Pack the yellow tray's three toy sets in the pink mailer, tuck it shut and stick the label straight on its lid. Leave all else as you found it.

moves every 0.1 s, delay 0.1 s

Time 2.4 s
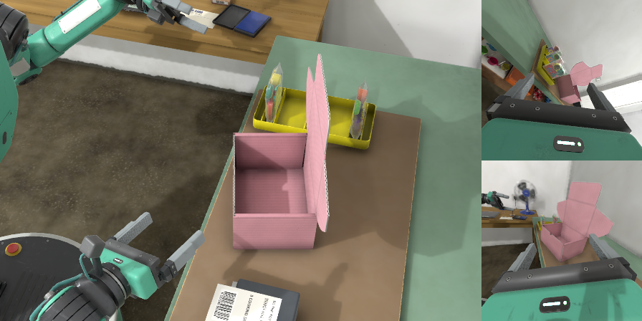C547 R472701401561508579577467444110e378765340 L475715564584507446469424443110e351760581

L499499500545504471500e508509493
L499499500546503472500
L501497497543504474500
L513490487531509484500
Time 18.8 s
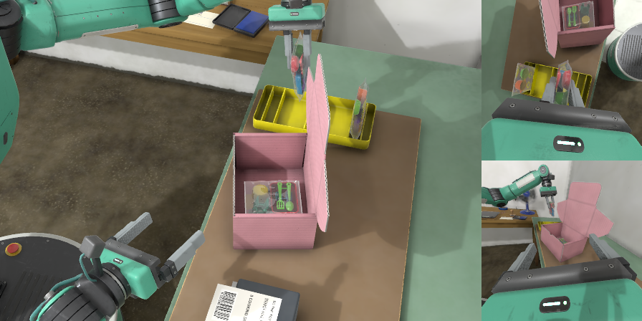C547 R472701401561508579577467444110e378765340 L529708510510589456404521521024e454707572

L478491472500496496500e498502502
L488497461499496496500
L496500454499496496500
L499502451499497496500
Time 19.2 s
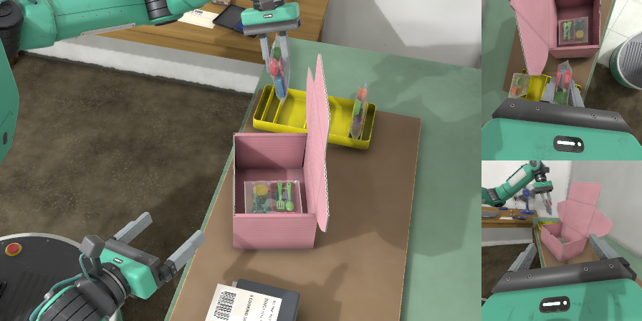C547 R472701401561508579576467444110e378765340 L519704499518588456405527514024e452708574

L499501450499496495500
L499502450500496495500
L500501450500496495500
L500501450499496495500
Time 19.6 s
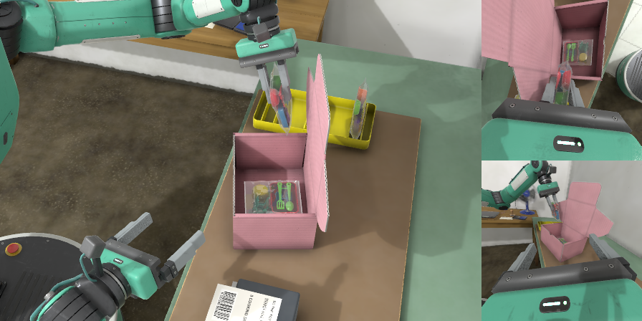C547 R472701401561508579577467444110e378765340 L519705477526586457406533509024e458710562

L499502451499496495500
L499502451499496495500
L500501454499496495500
L499500472
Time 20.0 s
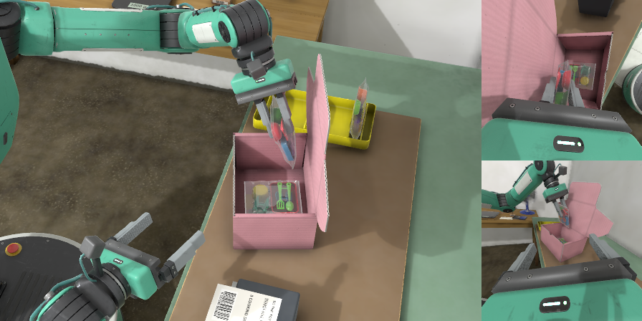C547 R472701401561508579576467444110e378765340 L519706455535583457408540503024e464711548

L499499492
L499499501
hold
hold
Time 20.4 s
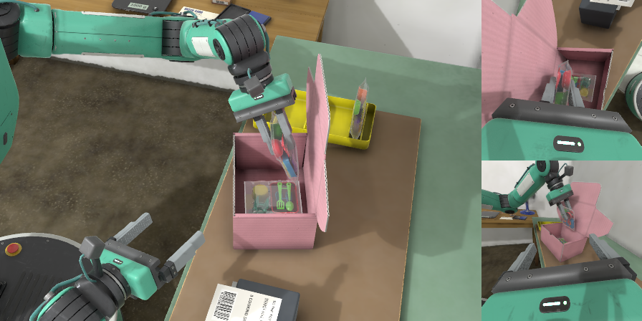C547 R472701401561508579577467444110e378765340 L519707448538582458409542501024e466711542

hold
L501518501500500497500
L503536501500500495500
L504542501500499494500
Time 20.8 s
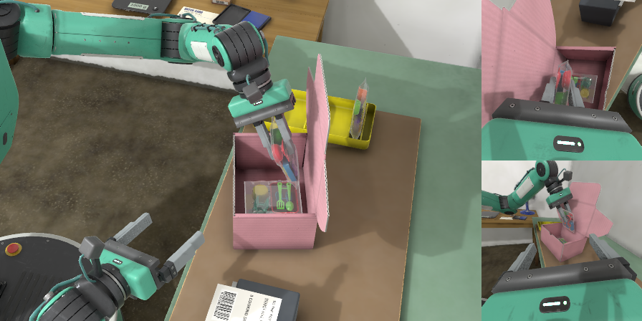C547 R472701401561507579576467444110e378765340 L519710447539582458410544501024e465713543

L503538500500500495500
L501530500500500497500
L499521500500500498526
L499510500
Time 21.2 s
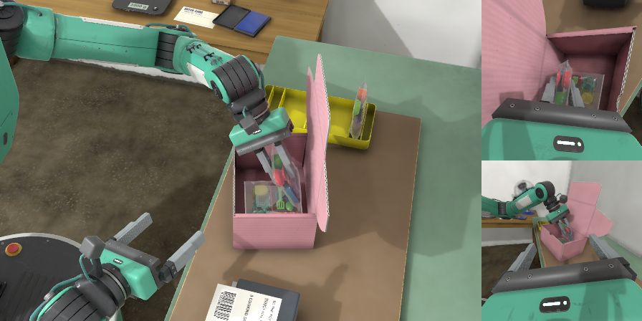C547 R472702401561508579577467444110e378765340 L520726447545579458413550500024e461723547

L499503501
hold
hold
hold
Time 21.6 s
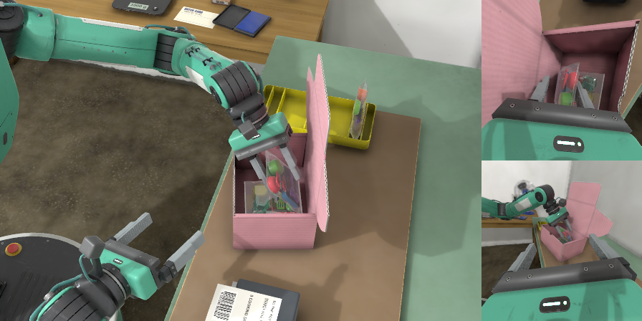C547 R472701401561508579576467444110e378765340 L520730447545578457414550501050e460724548

hold
hold
L500498501
hold
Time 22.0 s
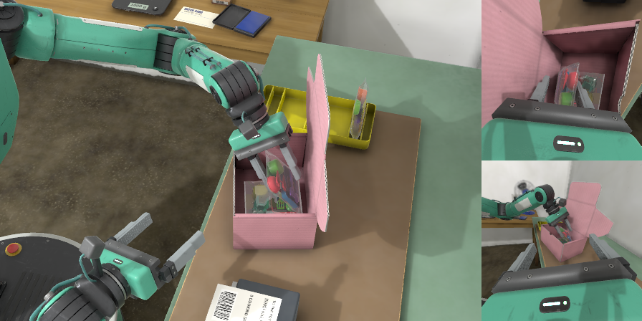C547 R472702401561508579577467444110e378765340 L520729447545578458414550501050e460724548

hold
hold
L494499500500500507540
L488499500500500513500
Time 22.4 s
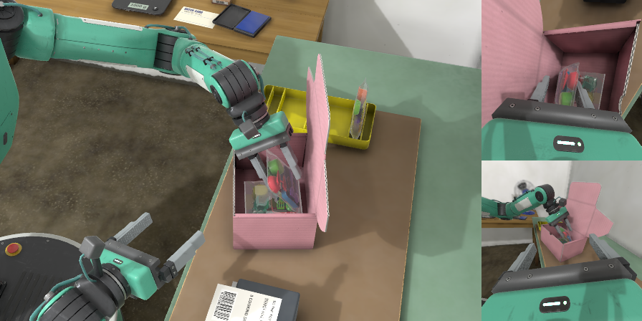C547 R472702401561508579577467444110e378765340 L521729448545578458414550501050e460724548

L486498500500500514500
L486495500500500514500
L489476500500501509500
L493457502500503503500
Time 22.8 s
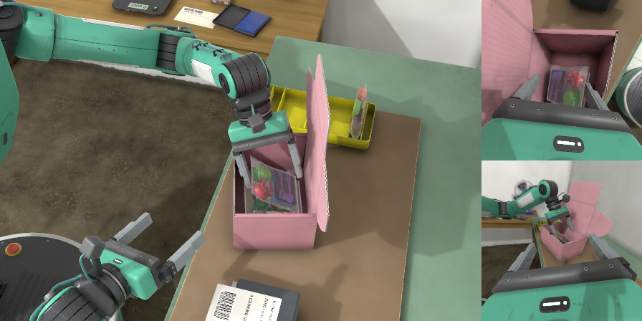C547 R472702401561508579577467444110e378765340 L515727448527587458405530501090e462722545

L494455510500503500500
L495464521500503500496
L496478536499503500500
L496488546499503500496
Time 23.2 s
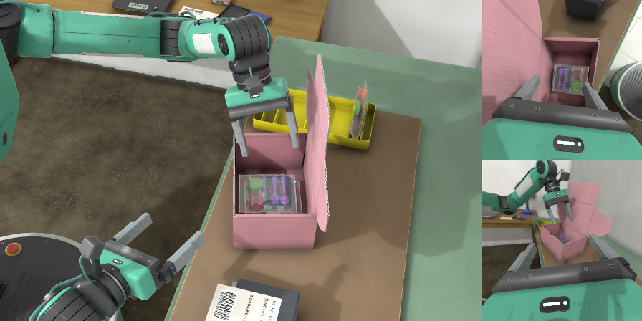C547 R472701401561507579577467444110e378765340 L513710454524587457404529505086e464714545

L496493552500503500500
L497493553500504500500
L497494553500504500500e481496538
L496494553500503500495
